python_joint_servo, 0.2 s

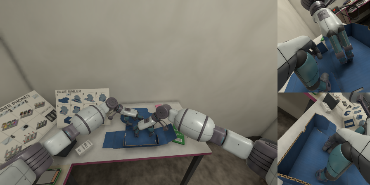R joints 74 39 -69 94 84 -58 -45, 678 -45 23, 8 1 -100, 4 100 1, 71, tips 21 14 153, 30 105 155, 6 105 154. L joints 71 29 -56 74 102 -62 -64, 762 16 46, 0 -29 -96, -5 96 -29, 32, tips 23 -23 137, 24 -95 139, 8 -55 93. Torso joints 503. Base. Head -1 31. Camera 184 -1 675, 86 -1 -51, -1 -100 0
right.servo_j([1.283, 0.672, -1.199, 1.644, 1.471, -1.004, -0.790])
right.gripper.move(0.071)
right.move_thumb(0.021, 0.014, 0.153)
right.move_index(0.030, 0.105, 0.155)
right.move_middle(0.006, 0.105, 0.154)
left.servo_j([1.237, 0.505, -0.979, 1.291, 1.772, -1.085, -1.120])
left.gripper.move(0.032)
left.move_thumb(0.023, -0.023, 0.137)
left.move_index(0.024, -0.095, 0.139)
left.move_middle(0.008, -0.055, 0.093)
torso.move(0.503)
base.move(0.000, 0.000, 0.000)
head.move(-0.012, 0.544)

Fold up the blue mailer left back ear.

right.servo_j([1.273, 0.659, -1.217, 1.618, 1.443, -0.995, -0.798])
right.gripper.move(0.075)
right.move_thumb(0.021, 0.014, 0.154)
right.move_index(0.030, 0.111, 0.155)
right.move_middle(0.006, 0.106, 0.154)
left.servo_j([1.204, 0.480, -0.945, 1.249, 1.810, -1.071, -1.196])
left.gripper.move(0.033)
left.move_thumb(0.023, -0.022, 0.137)
torso.move(0.501)
